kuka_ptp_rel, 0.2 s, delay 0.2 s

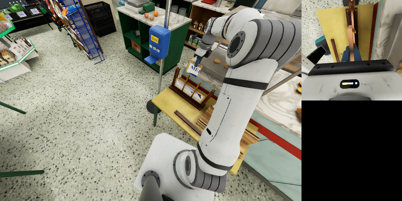R joints -15 32 79 0 69 -55, 646 156 363, 0 -1 -100, 94 -34 1, 12. Torso joints 555. Base. Camera -14 181 812, 48 24 -84, 45 -89 0

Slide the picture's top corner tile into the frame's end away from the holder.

PTP_REL {A1 -0.73, A2 1.93, A3 -1.65, A4 -0.04, A5 -0.42, A6 0.77}
GRIP(0.0)
